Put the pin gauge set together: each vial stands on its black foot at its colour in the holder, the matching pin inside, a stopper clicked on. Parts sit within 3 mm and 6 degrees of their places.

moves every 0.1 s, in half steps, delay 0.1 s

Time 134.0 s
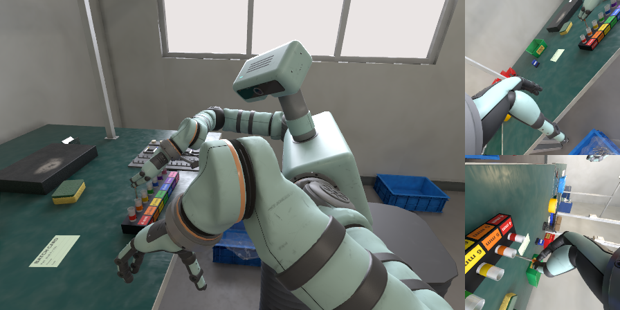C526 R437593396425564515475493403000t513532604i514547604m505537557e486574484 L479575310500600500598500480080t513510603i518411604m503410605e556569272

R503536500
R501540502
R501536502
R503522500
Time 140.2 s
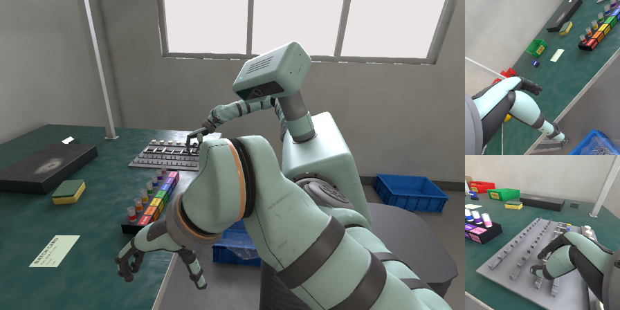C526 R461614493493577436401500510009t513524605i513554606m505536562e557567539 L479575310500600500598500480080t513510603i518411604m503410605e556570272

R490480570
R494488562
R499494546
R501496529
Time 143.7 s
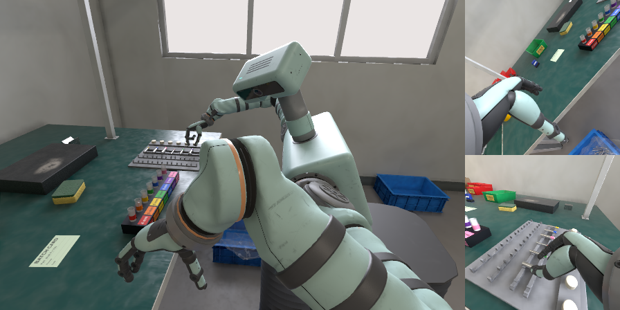C526 R459610506494576436400500510009t513524605i513554606m505536562e557567539 L479575310500600500598500480080t513510603i518411604m503410605e556570272

R503496520
hold
R502498503
hold
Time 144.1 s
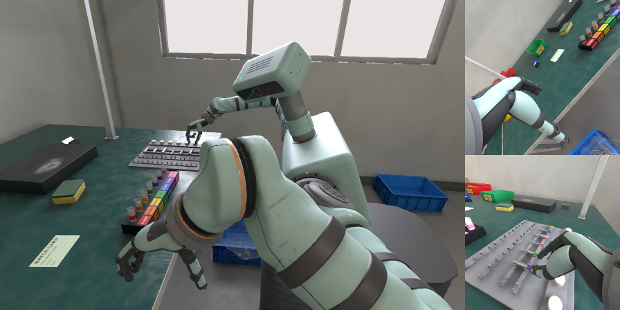C526 R459610510493576436400500510009t513524605i513554606m505536562e558568539 L479575310500600500598500480080t513510603i518411604m503410605e556570272

hold
R505498486
R506500468
R507502440
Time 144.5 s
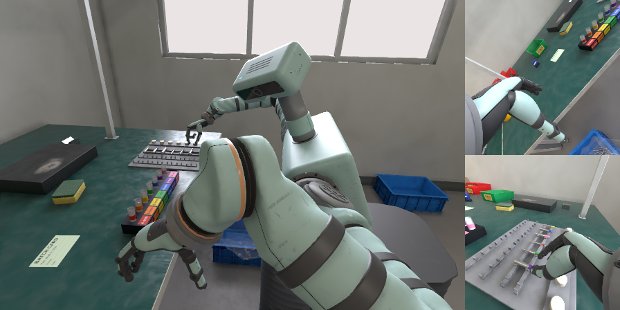C526 R459611508493576436401500510009t513524605i513554606m505536562e558568539 L479575310500600500598500480080t513510603i518411604m503410605e556570272

R509506418
R511510424502500499500
R509512446
R506514475
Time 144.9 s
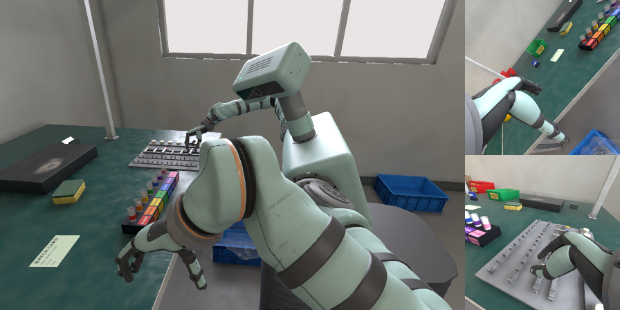C526 R460613492494577437401501510009t513524605i513554606m505536562e556568539 L479575310500600500598500480080t513510603i518411604m503410605e556569272

R503514500
R504510512
R504504512
R503500510
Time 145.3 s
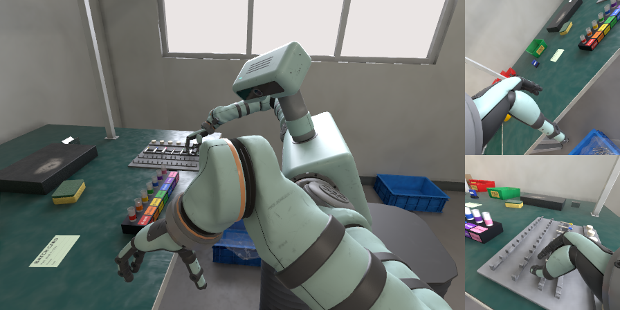C526 R460616492494577437401501510009t513524605i513554606m505536562e556569539 L479575310500600500598500480080t513510603i518411604m503410605e556570272

R503498510
hold
R503494500
R503484500
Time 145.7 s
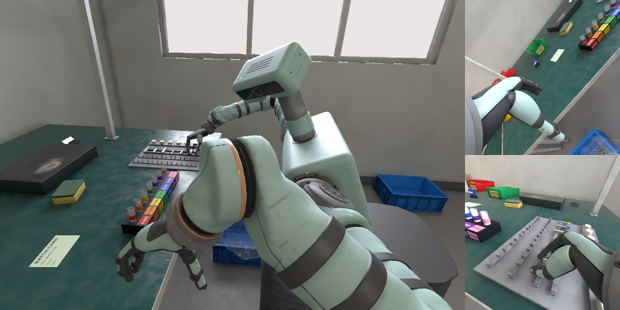C526 R461616493494577437401501510009t513524605i513554606m505536562e556569539 L479575310500600500598500480080t513510603i518411604m503410605e556570272

R502476506
R496472535
R489474566
R491484569e500498500
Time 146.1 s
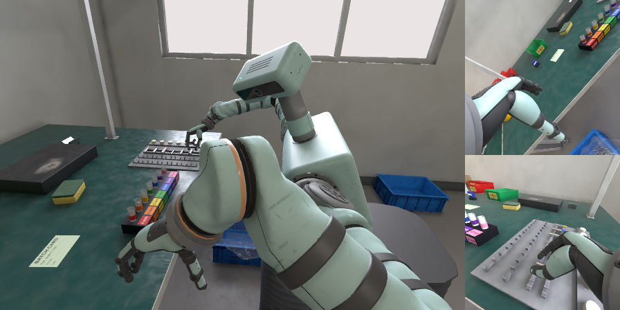C526 R460612499494577437401501510009t513524605i513554606m505536562e557567539 L479575310500600500598500480080t513510603i518411604m503410605e556569272

R495492554e500498500
R499494536e498506501
R503498520e498508501
R504498509e498508501
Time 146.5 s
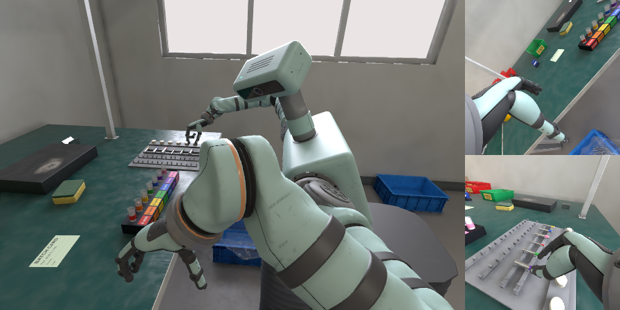C526 R458610509494577436400501510009t513524605i513554606m505536562e557567539 L479575310500600500598500480080t513510603i518411604m503410605e556569272

hold
hold
hold
R501508492
R501520484500502503500
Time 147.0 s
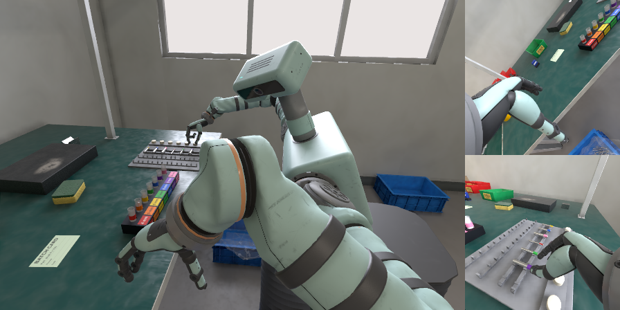C526 R459611510494577437401501510009t513524605i513554606m505536562e557567539 L479575310500600500598500480080t513510603i518411604m503410605e556569272

R501524484
R502522489
R502516496
R502508499
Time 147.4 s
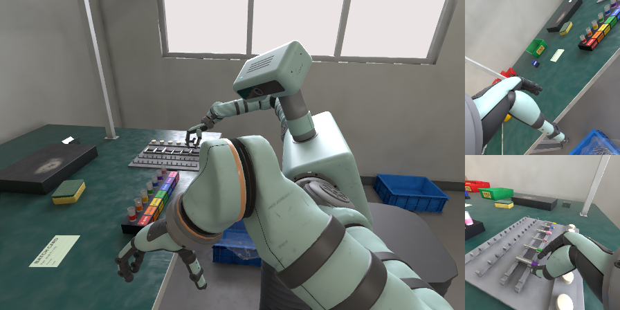C526 R458616507493577436401499511009t513524605i513554606m505536562e557570539 L479575310500600500598500480080t513510603i518411604m503410605e556569272

hold
hold
hold
Rt500506500i500494500
R504498499t500506499i500495499
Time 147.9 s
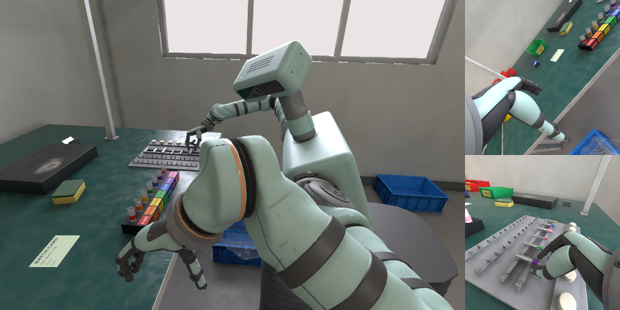C526 R458617507493577436401499511009t513524605i513554606m505536562e557571539 L479575310500600500598500480080t513510603i518411604m503410605e556569272

Rt500503500i500497500
Rt500503499i500497499
Rt500507498i501493498m500500499
Rt500502499i500498499m499500500
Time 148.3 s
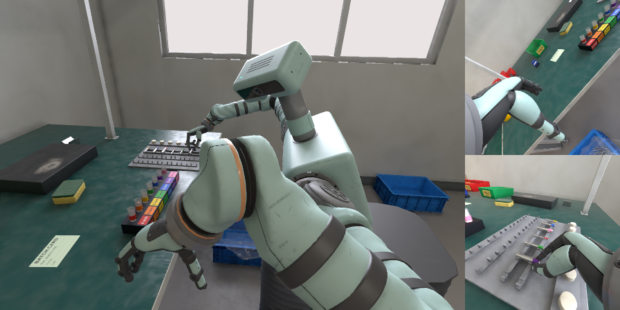C526 R458617507493577436401500511001t513529604i513549605m505537562e557571539 L479575310500600500598500480080t513510603i518411604m503410605e556569272

Rt501506498i501494498m500500499
Rt501510496i502490496m500500497
R503488500t501512496i502488496
R502470499
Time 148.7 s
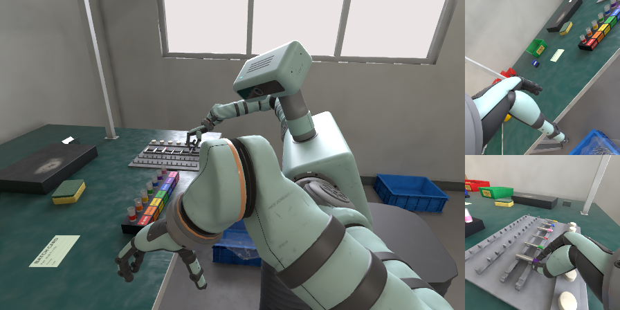C526 R458617507493577436401500511000t513531604i514548605m505537560e557571539 L479575310500600500598500480080t513510603i518411604m503410605e556569272

R498450481509494506500m500500497
R493434450528484514500
R488430427542478519500m500500497
R485440416546476521500
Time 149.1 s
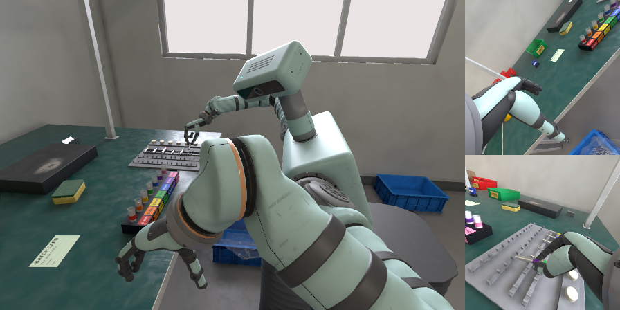C526 R457606500492585447400492502000t513531604i514547605m505537557e556567539 L479575310500600500598500480080t513510603i518411604m503410605e556569272

R483452413548476524500
R483458413549476526500t502511496m500500498
R484464412546476525500
R484468412546474525500
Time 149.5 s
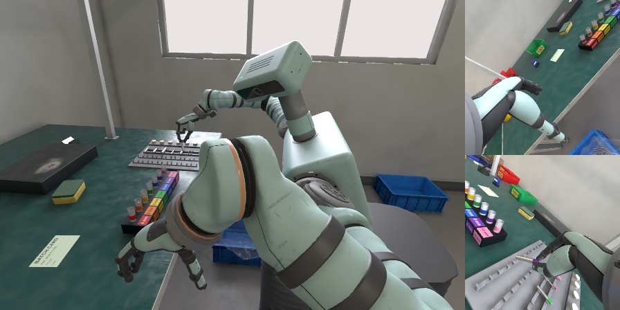C526 R451596479481597483406477476000t513531604i514547605m505537555e540572537 L479575310500600500598500480080t513510603i518411604m503410605e556569272

R486470414548474524500m500501498
R486474414548476524500
R487478412548476524500
R488482414548474524500
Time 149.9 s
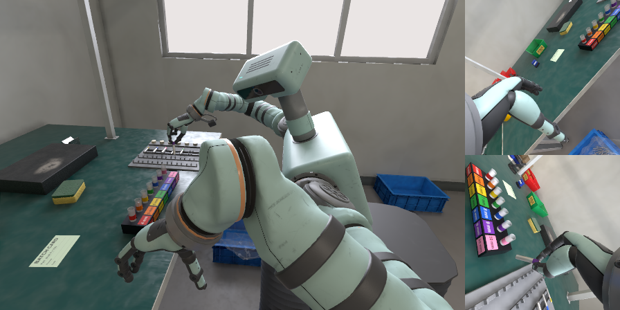C526 R447591463466594510416475452000t513531604i514547605m505538553e525575531 L479575310500600500598500480080t513510603i518411604m503410605e556569272

R487486415548474524500
R487490415548476524500
R487498420545476524500
R489508428540478520500
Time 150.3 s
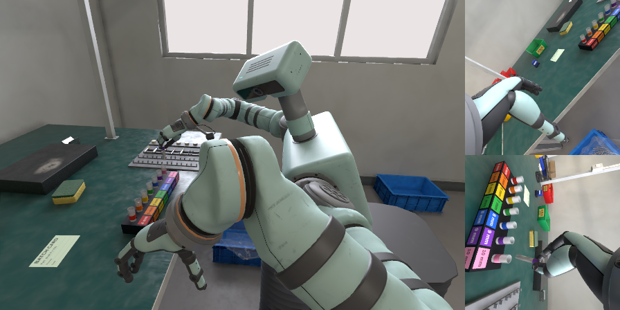C526 R443589445447577534431484430000t513531604i514547605m505538553e506574517 L479575310500600500598500480080t513510603i518411604m503410605e556569272

R495514449529484516500
R499516476514492509500
R501514494
R503506500500498500500
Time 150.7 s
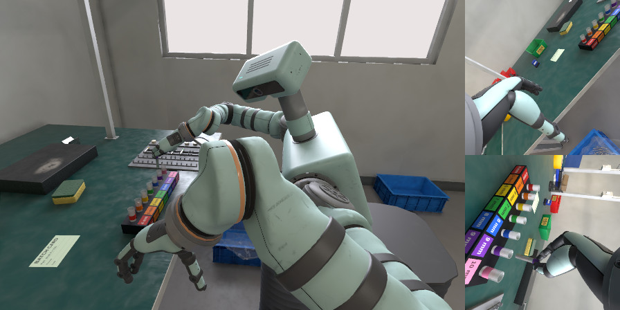C526 R441592436436564542439491421000t513531604i514547605m505538553e497576507 L479575310500600500598500480080t513510603i518411604m503410605e556569272

hold
R503496500500500500500
hold
hold
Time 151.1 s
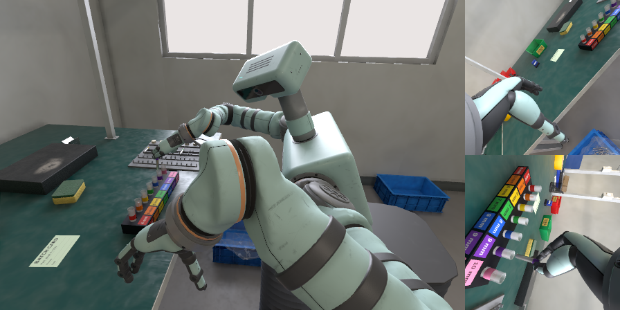C526 R441593436436564542440492421000t513531604i514547605m505538553e497577507 L479575310500600500598500480080t513510603i518411604m503410605e556569272

hold
R502498503
hold
R502496503
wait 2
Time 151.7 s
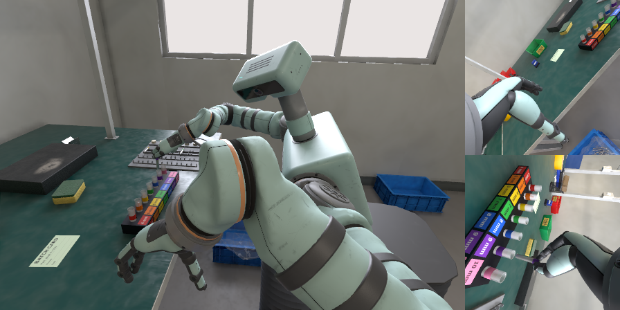C526 R441593436436565542440492421000t513531604i514547605m505538553e497577508 L479575310500600500598500480080t513510603i518411604m503410605e556569272

hold
R503500500502500496500
R503508500504500495500
R503522500
R503536500
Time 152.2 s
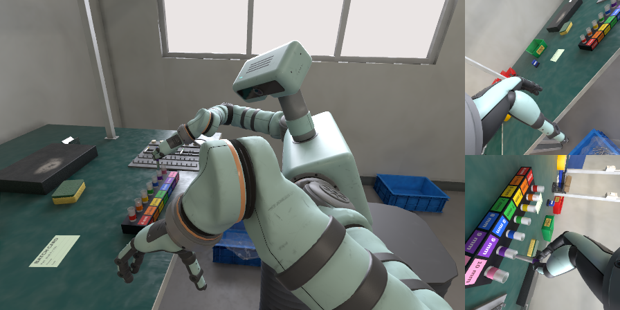C526 R441594436438565543440494421000t513531604i514547605m505538553e497577507 L479575310500600500598500480080t513510603i518411604m503410605e556569272

R503538500
R503532500
R503520500
R503508500
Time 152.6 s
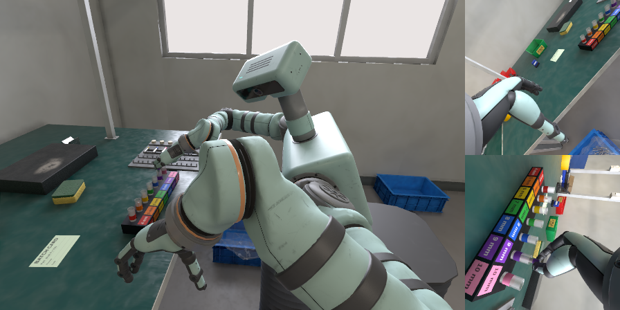C526 R441603436438565543439495421000t513531604i514547605m505538553e497582507 L479575310500600500598500480080t513510603i518411604m503410605e556569272

R504502502
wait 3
Rt501506498i501494498
Rt499500500i500499500
Rt500499500i500501500
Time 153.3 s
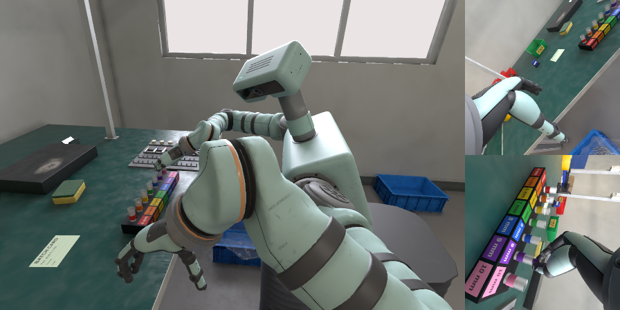C526 R441604436438565543440494421000t513531604i514547605m505538553e498583507 L479575310500600500598500480080t513510603i518411604m503410605e556569272

Rt500498500i500502500
Ri500502500
Rt500498500i499503500
Rt500497500i499504500m500500501
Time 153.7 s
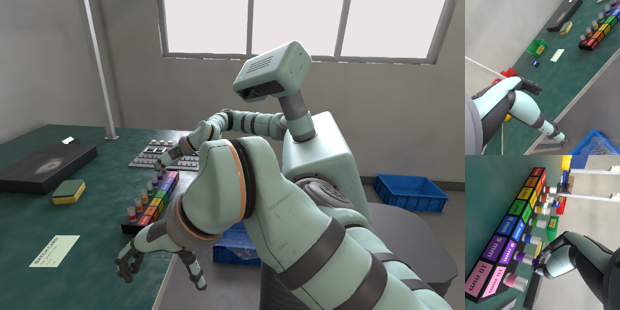C526 R441604436438565543440494421003t513529604i513549605m505538553e498583507 L479575310500600500598500480080t513510603i518411604m503410605e556569272

Rm500498503
Rt500497500i500503500m500499503
Rm500499506
Rm500501504
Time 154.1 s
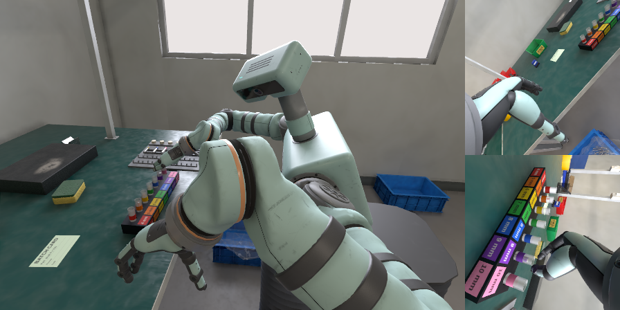C526 R441604436438565543440494421007t513526604i513553605m505536555e498583507 L479575310500600500598500480080t513510603i518411604m503410605e556569272

Rm500500503
Rm500500502
Rt500499501m500500502
R502488503496502498500
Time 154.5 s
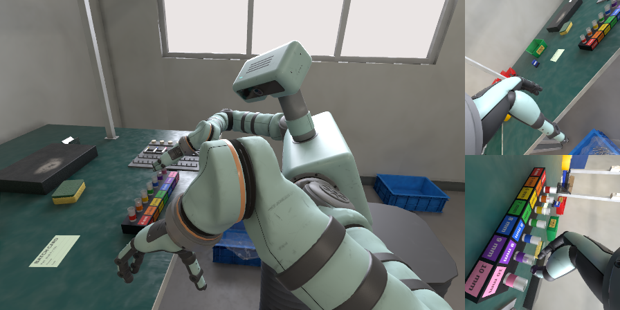C526 R441604436438565543440494421009t512524604i513554605m506536560e498583507 L479575310500600500598500480080t513510603i518411604m503410605e556569272

R502474509492504496500m500500502
R505468524481510492500
R507472542465518483500
R508482554453524477500e540488550
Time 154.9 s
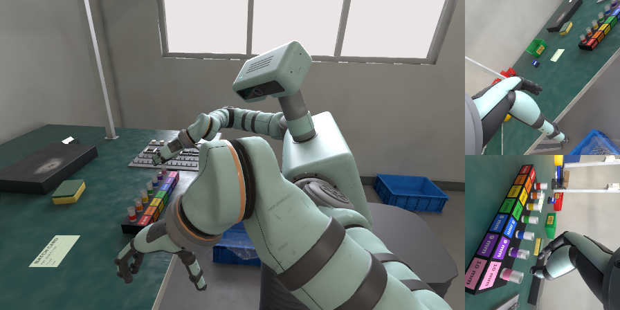C526 R442599439444573539435489425009t512524605i513554605m506536562e499581510 L479575310500600500598500480080t513510603i518411604m503410605e556569272

R509492558450526477500
R508496561452526476500
R508502561452526476500
R509506563450526477500
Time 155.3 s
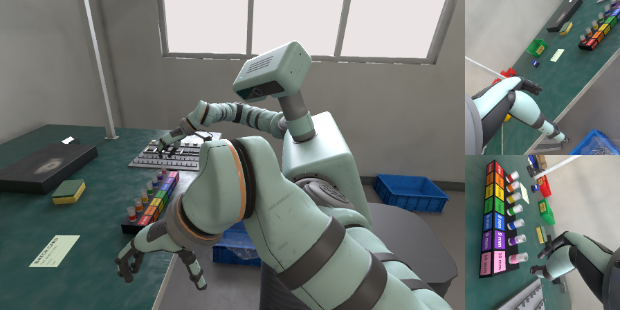C526 R444599452464592516419478446009t512524605i513554605m506536562e509579521 L479575310500600500598500480080t513510603i518411604m503410605e556569272

R508508564450526477500
R509510566452526476500
R509514566453526477500
R510518567453526477500
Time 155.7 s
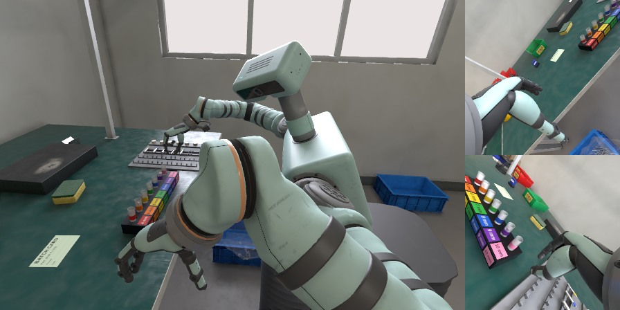C526 R446601464481597485406478473009t512524605i513554605m506536562e523580530 L479575310500600500598500480080t513510603i518411604m503410605e556569272

R511520569452526476500
R512524573450526477500
R513532578450526477500
R512536576458522481500
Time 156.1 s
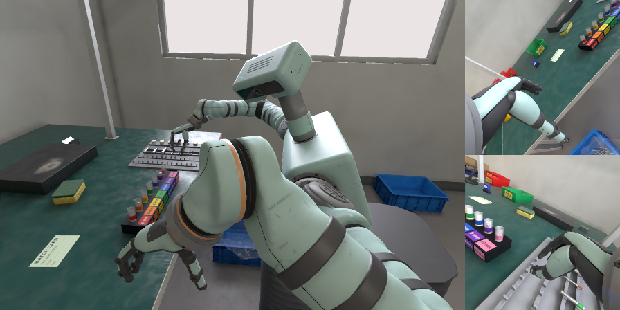C526 R449607479491587452401489498009t512524605i513554605m506536562e538580537 L479575310500600500598500480080t513510603i518411604m503410605e556569272

R510540567469516485500
R508536551483510490500
R504526529494504495500
R504514515
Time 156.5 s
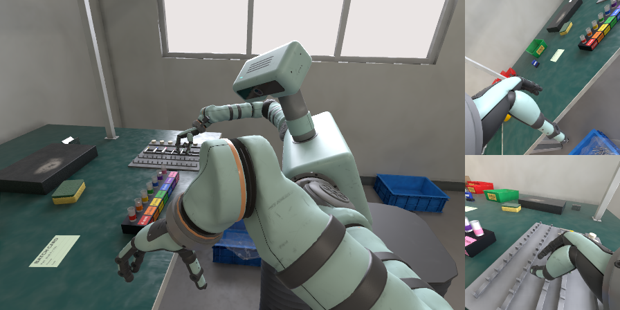C526 R451615492493577436401500510009t512524605i513554605m506536562e548580539 L479575310500600500598500480080t513510603i518411604m503410605e556569272

R504506509
R504500509
R503498510
R503498508
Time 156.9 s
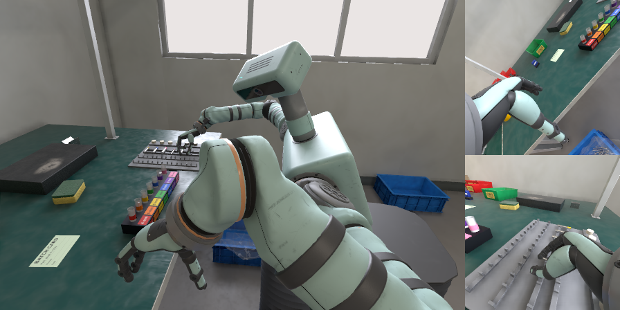C526 R451616494494577436401500510009t512524605i513554605m506536562e549581539 L479575310500600500598500480080t513510603i518411604m503410605e556569272

hold
R502490499
R502478499
R497472520
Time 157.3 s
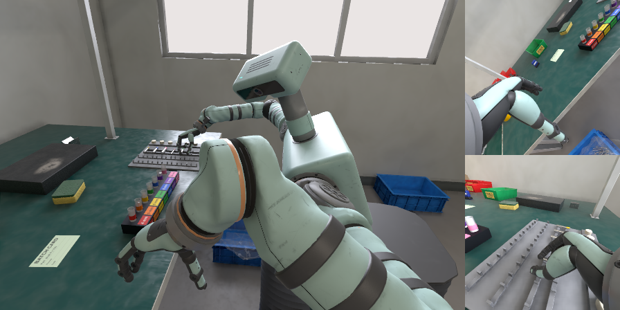C526 R451616495494577436401501510009t512524605i513554605m506536562e549581539 L479575310500600500598500480080t513510603i518411604m503410605e556569272

R492472553
R490478567
R493488560
R496494545
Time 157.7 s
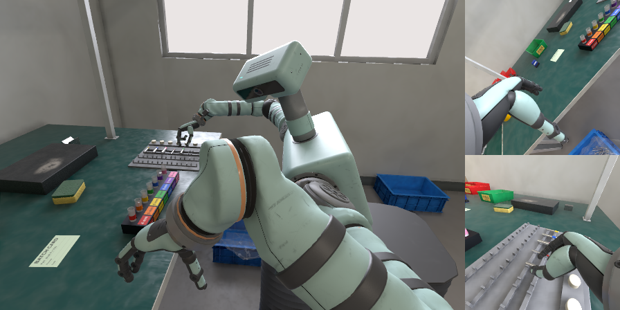C526 R449611505494577436401501510009t512524605i513554605m506536562e549580539 L479575310500600500598500480080t513510603i518411604m503410605e556569272

R501496529
R504496515
hold
hold
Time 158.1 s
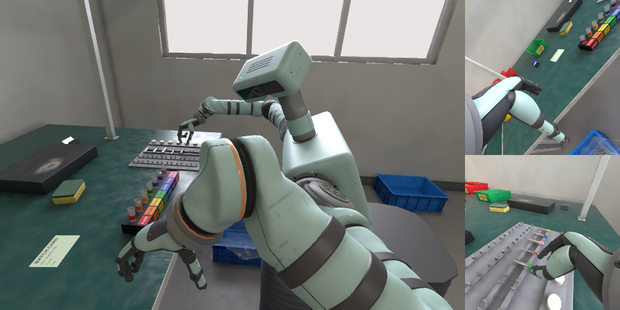C526 R449611511494577436401500510009t512524605i513554605m506536562e549581539 L479575310500600500598500480080t513510603i518411604m503410605e556569272

hold
hold
hold
R502498499
R500498497
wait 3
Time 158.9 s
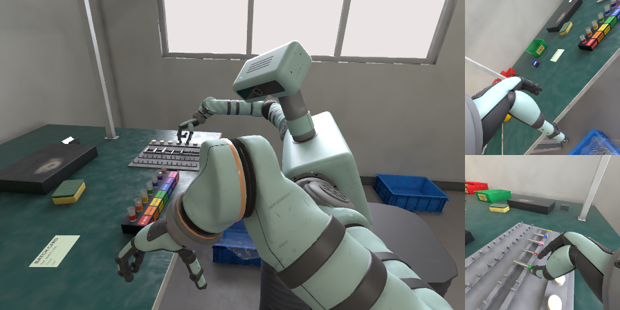C526 R449611511494577436401500510009t512524605i513554605m506536562e548581539 L479575310500600500598500480080t513510603i518411604m503410605e556569272

R501508492
R499522486
R499526486500498503500
R500522490
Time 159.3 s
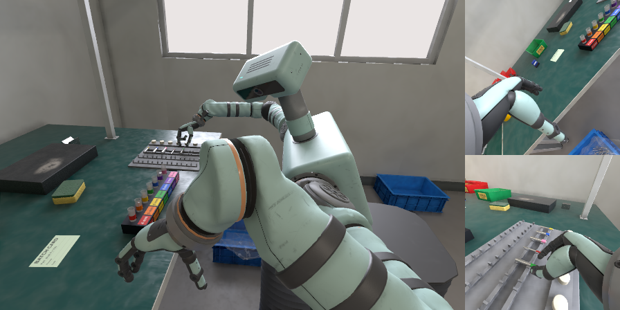C526 R448614509494577436400500510009t512524605i513554605m506536562e548583539 L479575310500600500598500480080t513510603i518411604m503410605e556569272

R502514496500498500500
R503508498
hold
hold
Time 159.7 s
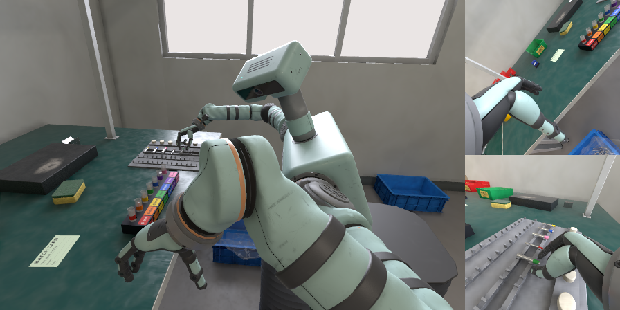C526 R448618508494577436400500509009t512524605i513554605m506536562e548585539 L479575310500600500598500480080t513510603i518411604m503410605e556569272

hold
Rt500506500i500496500
R501498502
Rt500506500i500495500
Rt500503499i500498499
Rt501507498i501494498m500500499
